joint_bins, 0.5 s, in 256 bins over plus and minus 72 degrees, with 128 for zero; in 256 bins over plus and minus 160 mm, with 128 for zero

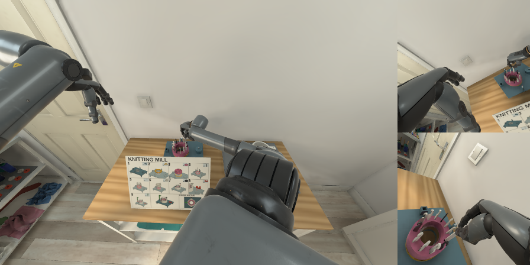R joints -14 51 4 97 31 -43 28, 505 -567 985, 14 -6 -99, 93 -33 15, 0, tips 25 41 123, 24 57 124, 6 44 75, -13 41 67. L joints 94 8 -53 64 68 -74 23, 603 -233 1331, 0 1 -100, -65 76 0, 96, tips 17 13 122, 29 -106 123, 6 -107 125, -18 -107 121. Torso joints 827. Base. Head -58 42. Camera 94 -71 1588, 39 -63 -67, -85 -53 0

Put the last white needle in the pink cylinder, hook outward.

128 127 128 127 127 129 128 0 128 128 128 128 128 128 128 128 128 128 128 128 128 128 128 128 128 128 128 255 128 128 128 128 128 128 128 128 128 128 128 128 128 128 128 128 128 128
